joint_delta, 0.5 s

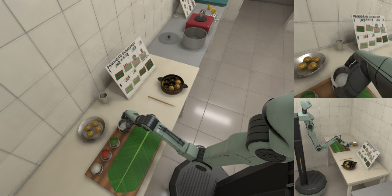R joints 0 9 112 -10 -73 59, 682 6 63, 42 37 -83, 66 -75 0, 45, tips 19 12 148, 19 100 150, 8 53 76, -14 51 67. Torso joints 580. Base. Camera 305 324 950, 31 -51 -80, -88 -46 -4

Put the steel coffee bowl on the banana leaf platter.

R500492483498524505486t500503500i500497500m500500500r500501500
